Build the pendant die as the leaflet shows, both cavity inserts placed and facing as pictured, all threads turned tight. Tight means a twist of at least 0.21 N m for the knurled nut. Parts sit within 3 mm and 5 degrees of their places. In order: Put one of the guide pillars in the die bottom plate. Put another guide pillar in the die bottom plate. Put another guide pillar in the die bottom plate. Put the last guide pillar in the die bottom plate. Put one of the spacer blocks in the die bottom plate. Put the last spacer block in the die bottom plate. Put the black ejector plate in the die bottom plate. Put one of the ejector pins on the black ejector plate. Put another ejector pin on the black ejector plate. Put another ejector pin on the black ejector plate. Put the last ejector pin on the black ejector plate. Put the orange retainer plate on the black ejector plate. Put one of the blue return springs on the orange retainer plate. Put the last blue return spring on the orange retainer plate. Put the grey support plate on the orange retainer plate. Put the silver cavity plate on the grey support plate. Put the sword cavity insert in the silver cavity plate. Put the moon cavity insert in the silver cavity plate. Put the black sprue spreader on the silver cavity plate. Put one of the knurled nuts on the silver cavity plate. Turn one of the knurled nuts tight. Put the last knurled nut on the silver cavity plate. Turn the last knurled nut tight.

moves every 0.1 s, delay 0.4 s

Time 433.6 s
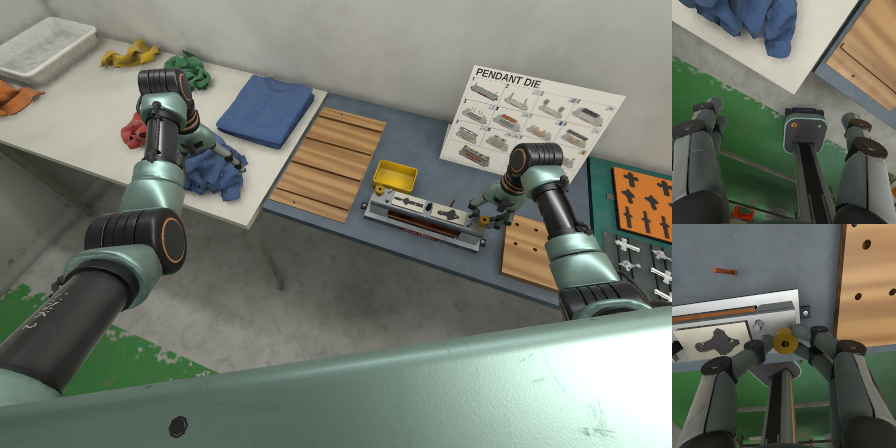C560 R603671353500600500586500449018t500482645i512517646m488517646e601611273 L422646374500600500599500514126t500575645i512426647m488426647e433592294

hold
hold
hold
Rt500506498i500495499m500495499
R499498498501499500500t500499500i500499500m500499500
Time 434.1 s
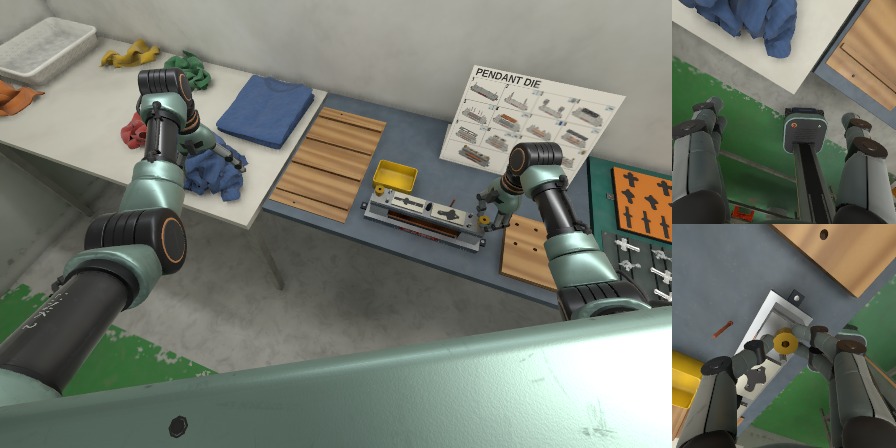C560 R603672353500600500526500403018t500482645i512517646m488517646e600611273 L422646374500600500599500514126t500575645i512426647m488426647e433592294

R499498498501497500500t500498500i500501500m500501500
R499498499500495500500t500498500i500503500m500503500
R499499499500487500500t500497500i500504500m500504500
R499499499500476500500
R499499498500463500500m500503500
R499498498500453500500
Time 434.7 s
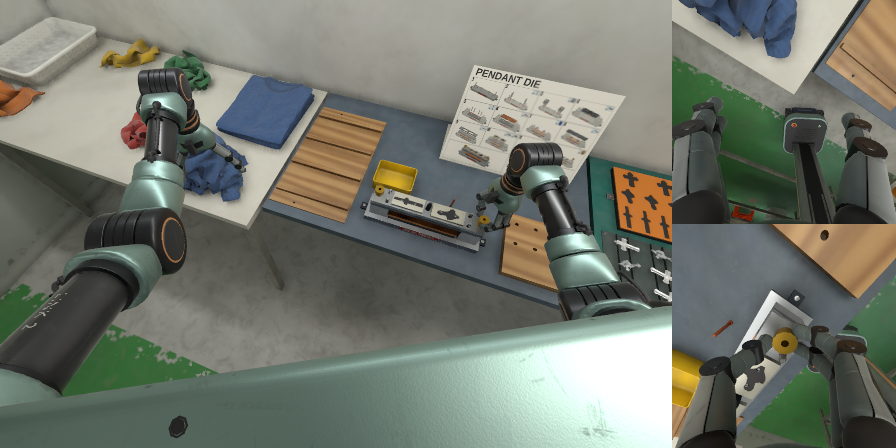C560 R603671353500600500529500404022t500479645i512518647m488518647e601611273 L422646374500600500599500514126t500575645i512426647m488426647e433592295

R499499498500448500500t500499500i500501500
R499499498500447500500m500501500
R499499498500448500500
R499498498500446500500
R500498498500447500500
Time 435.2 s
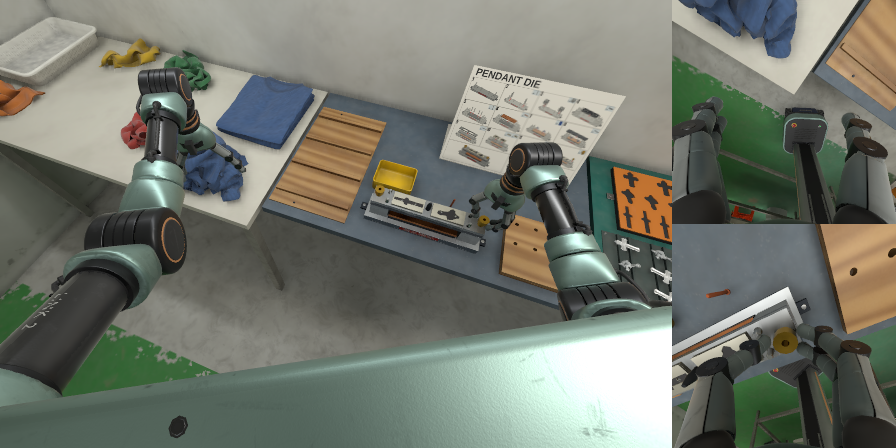C560 R603671353500600500580500440028t500477645i512522647m488522647e601611273 L422646374500600500599500514126t500575645i512426647m488426647e433592295

R500499498500447500500
R500499498500447500500
R499499498500447500500
R500498498500447500500
R500498498500446500500
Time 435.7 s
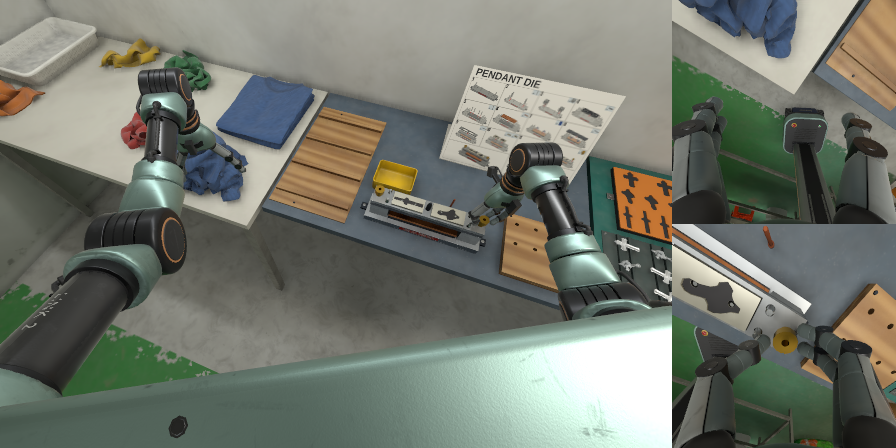C560 R603671353500600500594500533029t500476645i512523647m488523647e601611273 L422646374500600500599500514126t500575645i512426647m488426647e433592295

R500499499500448500500
R500499499500447500500
R500499499500447500500
R500498499500447500500
R500498499500447500500
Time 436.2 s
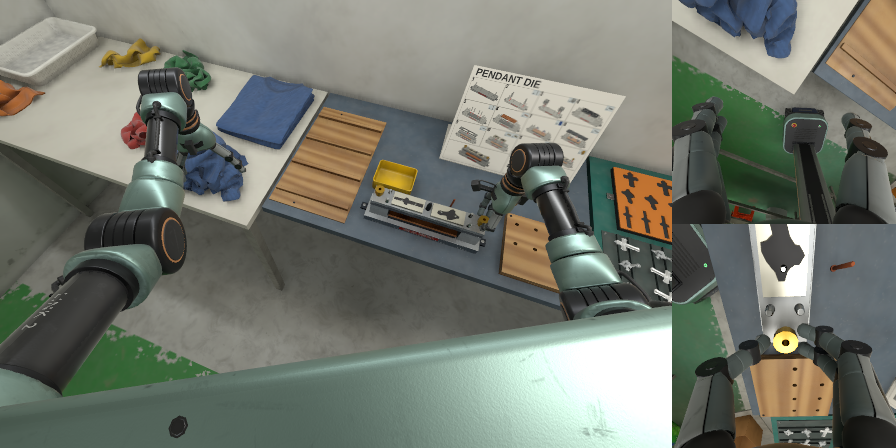C560 R603671353500600500523500597029t500476645i512523647m488523647e601611273 L422646374500600500599500514126t500575645i512426647m488426647e433592295

R500498499500447500500
R500499499500446500500
R500499500500447500500
R499499500500447500500
R499498499500447500500
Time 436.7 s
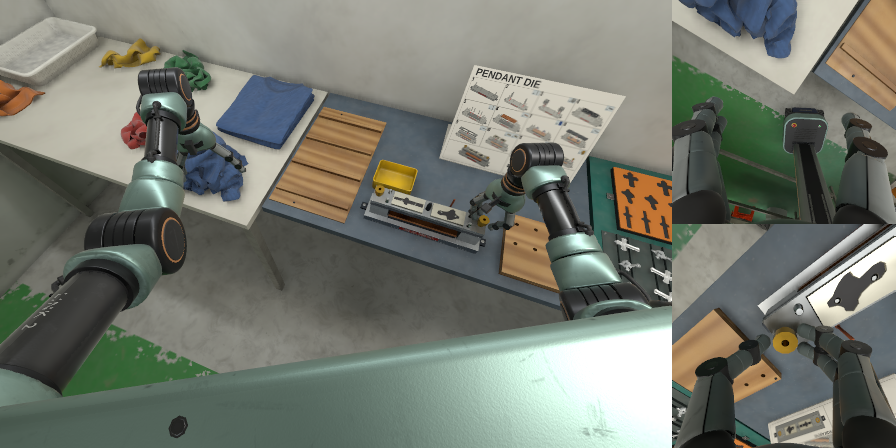C560 R603671353500600500432500573029t500476645i512523647m488523647e601610273 L422646374500600500599500514126t500575645i512426647m488426647e433592295

R499498499500447500500
R499498499501447500500
R499499500501447500500
R499499499500448500500
R499499499500448500500
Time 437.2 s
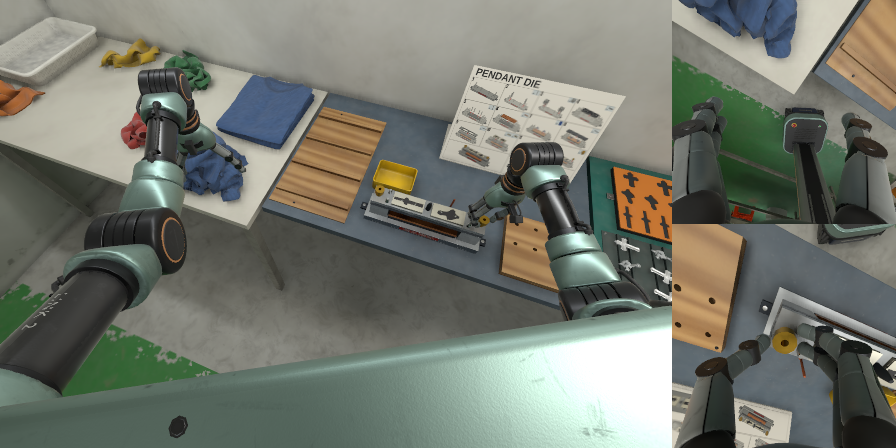C560 R603671353500600500402500482029t500476645i512523647m488523647e601610273 L422646374500600500599500514126t500575645i512426647m488426647e433592295

R499498499500451500500
R499498499500469500500
hold
hold
hold
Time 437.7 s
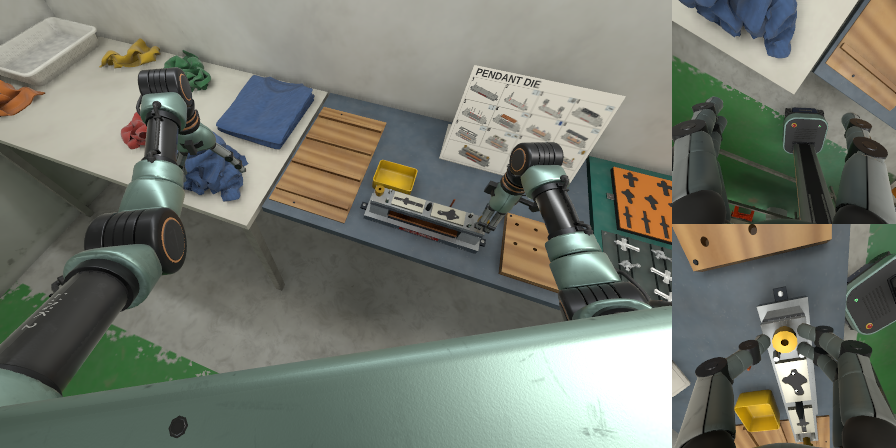C560 R603671353500600500461500408029t500476645i512523647m488523647e601610273 L422646374500600500599500514126t500575645i512426647m488426647e433592295

Rt500505500i500495500m500494500
R500499499500501500500
R500499499500503500500t500505500i500495500
R499499499500506500500t500502499i500498499m500498499
R499499499500514499500t500506498i500496498m500495498
R500498498500524499500t500509496i500493497m500493497
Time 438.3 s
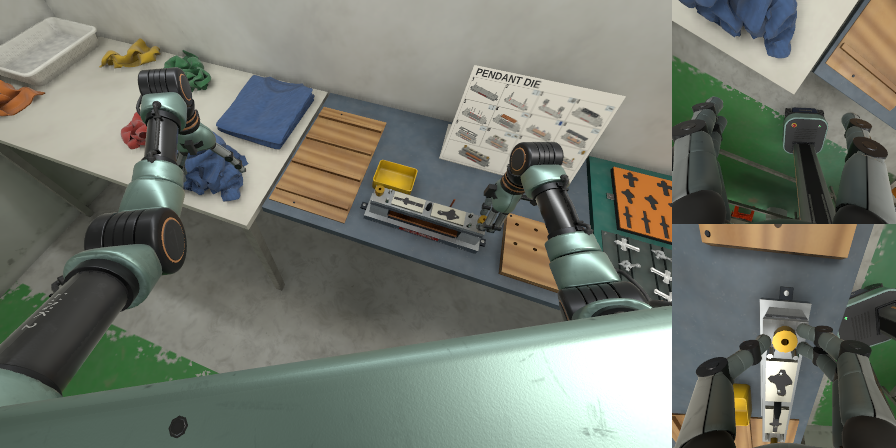C560 R603671353500600500478500403025t500478645i512521647m488521647e601610273 L422646374500600500599500514126t500575645i512426647m488426647e433592295

R500498498500537500500t500510496i500492497m500492497
R500498498500547500500t500511496i500492498
R500498498501552500500m500493498
R500498498501552500500
R499498498500554500500
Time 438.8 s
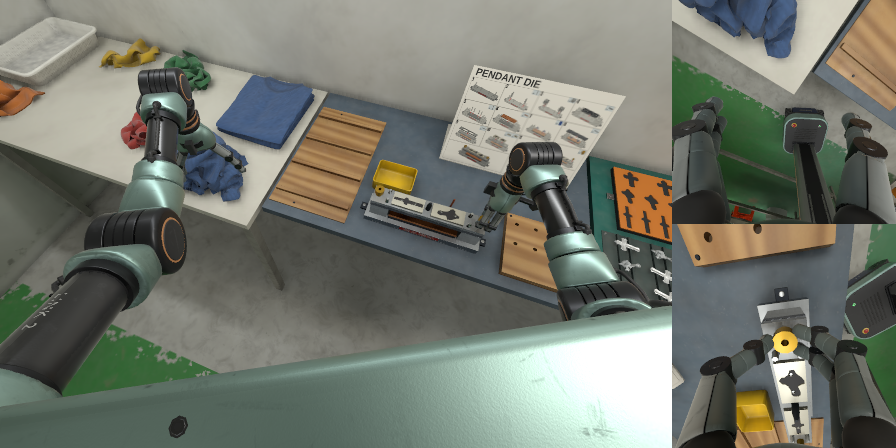C560 R603671353500600500451500413018t500481645i512517646m488517646e600611273 L422646374500600500599500514126t500575645i512426647m488426647e433592295

R499498498500553500500t500511496i500492497m500492497
R499498498500554500500
R499498498500553500500
R499498498500553500500i500492497
R499498498500553500500
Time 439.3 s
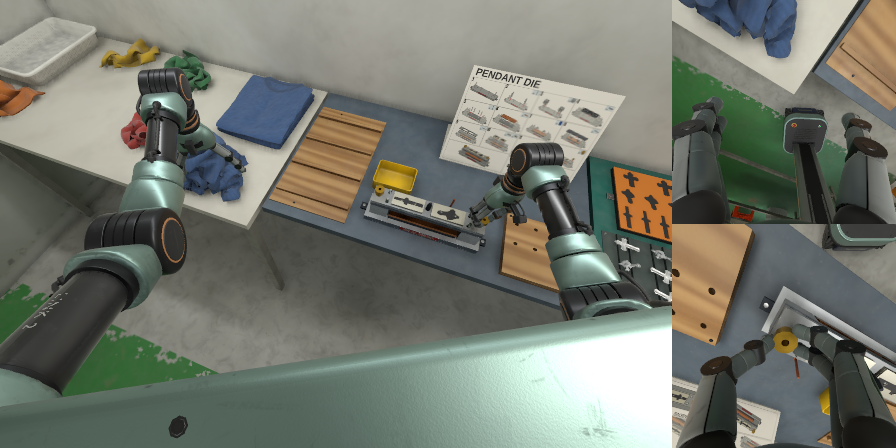C560 R603671353500600500400500491018t500482645i512517646m488516646e601610273 L422646374500600500599500514126t500575645i512426647m488426647e433592295

R499498498500554500500
R498498498500553500500
R498498498500554500500
R498498498500554500500
R498498499500554500500
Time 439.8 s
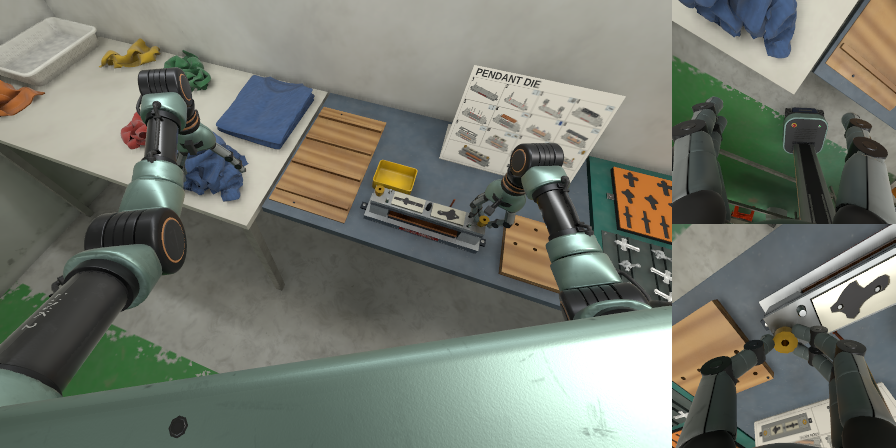C560 R603671353500600500438500578017t500482645i512517646m488516646e601610273 L422646374500600500599500514126t500575645i512426647m488426647e433592295

R498498499500553500500
R498498499500554500500
R499498499500553499500
R499498499500554499500
R499498499501553500500
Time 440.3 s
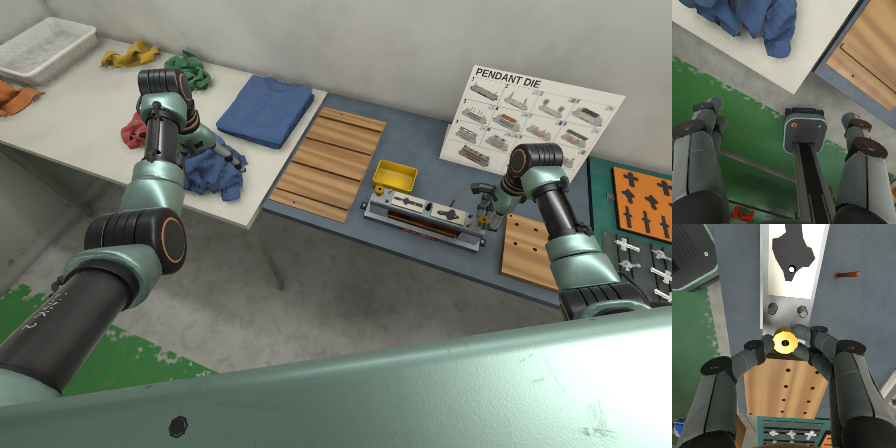C560 R603671353500600500531500595017t500482645i512517646m488516646e601611273 L422646374500600500599500514126t500575645i512426647m488426647e433592295

R499498500501553500500
R499498500500554500500
R499498500500554500500
R500498500500554500500
R500498499500554500500
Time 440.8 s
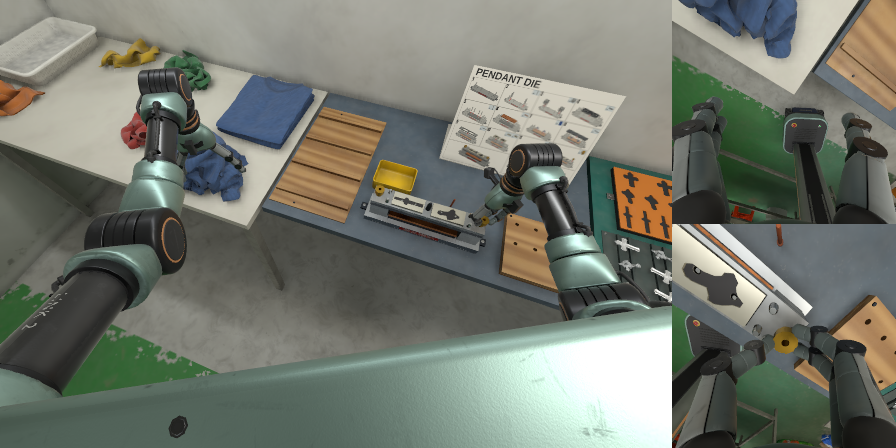C560 R603672353500600500596500526017t500482645i512517646m488516646e601611273 L422646374500600500599500514126t500575645i512426647m488426647e433592295

R500498499500553500500
R500498499500552500500
R500498499500550500500
R500498499500532499500
hold
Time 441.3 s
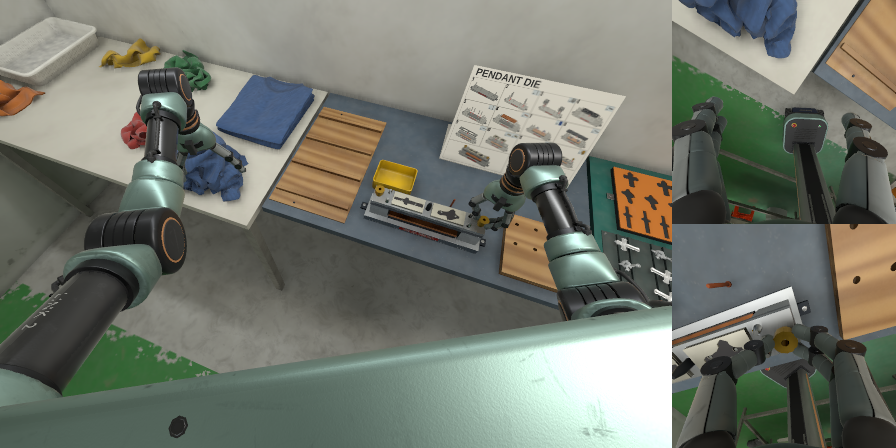C560 R603672353500600500575500433017t500482645i512517646m488516646e601611273 L422646374500600500599500514126t500575645i512426647m488426647e433592295

hold
hold
Rt500506498i500496499m500496499
R500498499501499500500t500499500i500499500m500499500
R500498499500497500500t500498500i500502500m500502500
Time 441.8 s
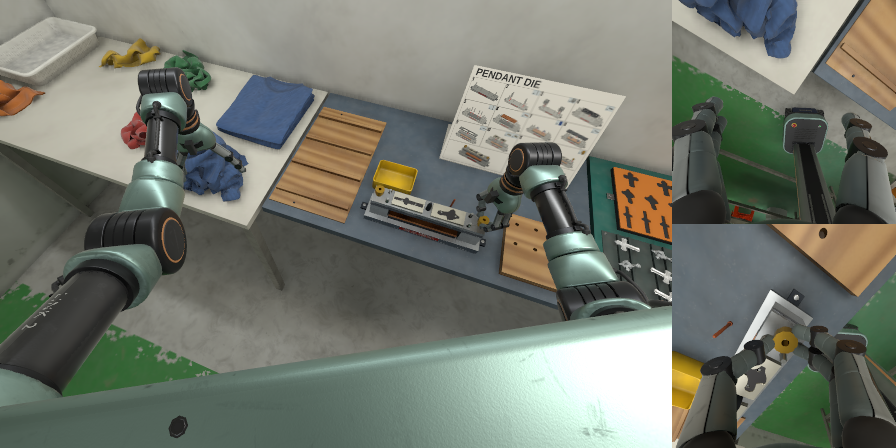C560 R603672353500600500526500404017t500482645i512517646m488516646e600611273 L422646374500600500599500514126t500575645i512426647m488426647e433592295

R500498499500495500500t500497500i500503500m500503500
R499498499500487500500t500497500i500503500m500503500
R499499499500476500500t500498500
R499499498500463500500t500499500m500502500
R499498498500454500500
R499498498500448500500i500501500
R499499498500447500500t500499500i500502500m500502500
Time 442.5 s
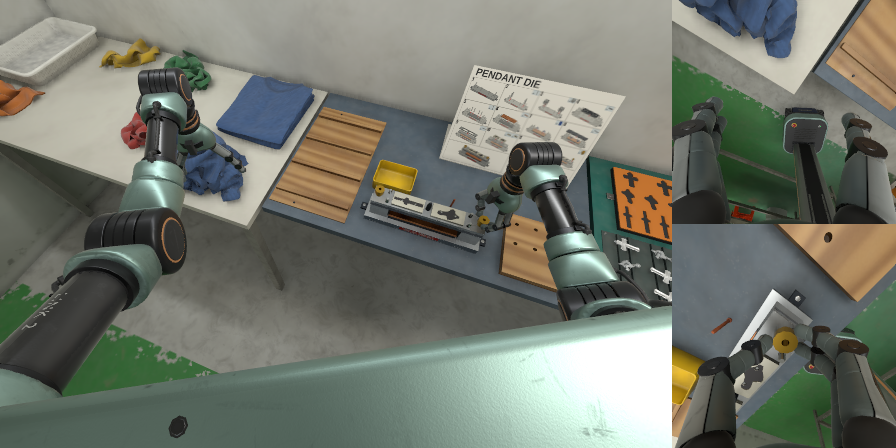C560 R603671353500600500536500407024t500479645i512520646m488519646e600611273 L422646374500600500599500514126t500575645i512426647m488426647e433592295

R499499498500447500500
R499499498500447500500
R500499498500447500500t500499500i500501500
R500499498500448500500
R500498498500448500500
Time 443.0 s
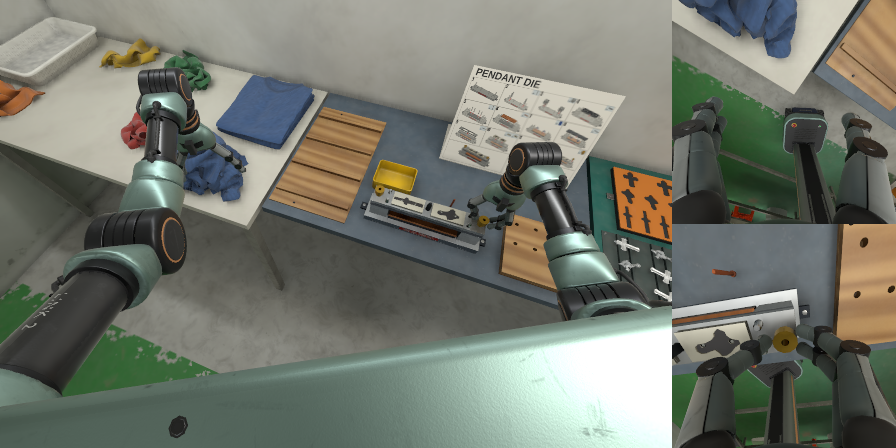C560 R603671353500600500593500464027t500478645i512521646m488521646e600611273 L422646374500600500599500514126t500575645i512426647m488426647e433592295

R500498498500447500500
R500499498500448500500
R500499498500448500500
R500498499500447500500
R500498499500447500500
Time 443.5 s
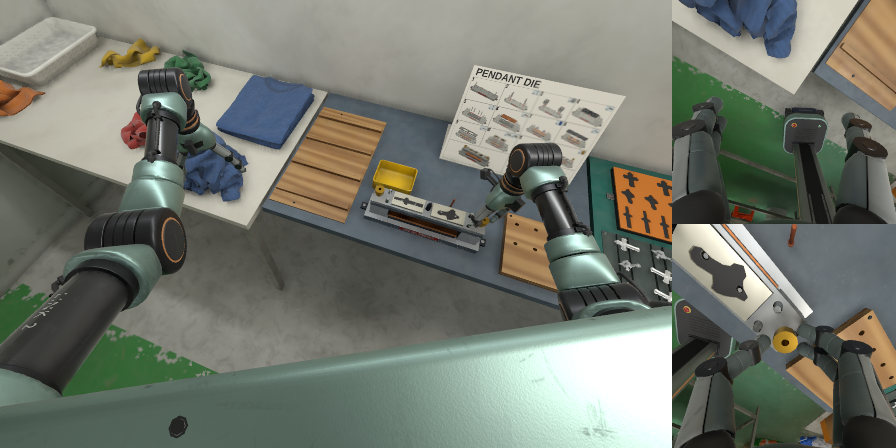C560 R603671353500600500581500558029t500476645i512523646m488523646e601611273 L422646374500600500599500514126t500575645i512426647m488426647e433592295

R500499499500448500500
R500499499500448500500
R500498499500448500500
R500498499500449500500
R500499499500449500500
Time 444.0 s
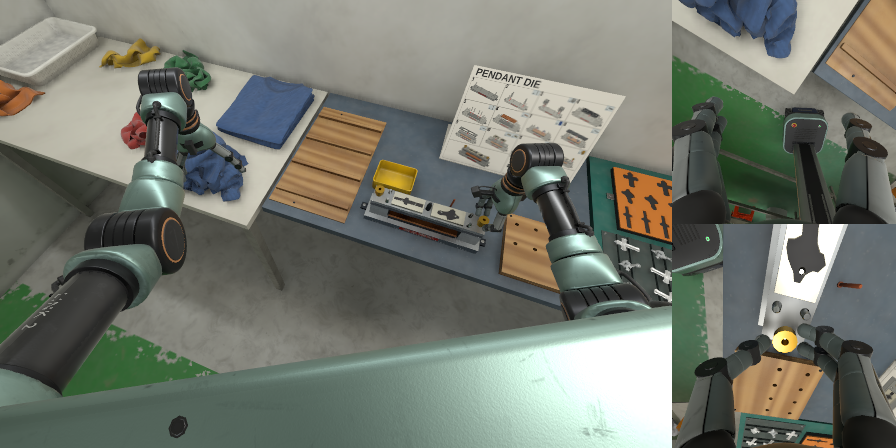C560 R603671353500600500497500600029t500476645i512523646m488523646e601611272 L422646374500600500599500514126t500575645i512426647m488426647e433592295

R500499499500447500500
R499499499500447500500
R499498499500448499500
R499498500500448499500
R499499500500448500500
